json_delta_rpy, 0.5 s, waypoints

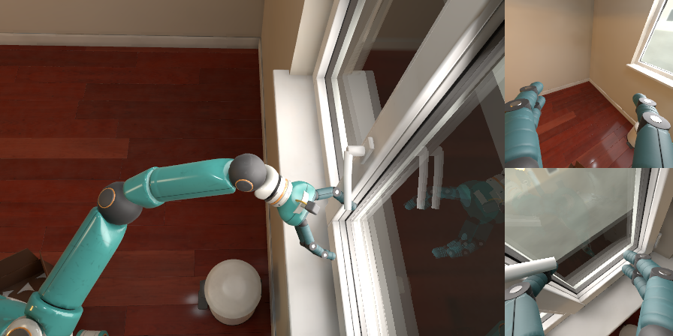R 223 -856 1326, -32 -82 -47, -83 48 -27, 96, tips 0 -55 146, 12 58 147, -12 58 147. L 316 260 1395, 81 -51 -29, -53 -85 0, 126, tips 0 75 145, 12 -74 147, -12 -74 147. Camera -25 -630 2098, 45 -6 -89, -3 -100 5

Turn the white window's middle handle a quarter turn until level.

{"right": {"position": {"x": -33.2, "y": -2.6, "z": 63.8}, "rotation": {"roll": -2.1, "pitch": 11.5, "yaw": -2.0}, "grip": 0.80, "thumb": {"thumb_x": 0.0, "thumb_y": -4.0, "thumb_z": -0.9}, "index": {"index_x": 0.0, "index_y": 0.4, "index_z": -0.1}, "middle": {"middle_x": 0.0, "middle_y": 0.4, "middle_z": -0.1}}, "left": {"position": {"x": -3.2, "y": 1.6, "z": -0.2}, "rotation": {"roll": -0.1, "pitch": -0.1, "yaw": 0.0}}}
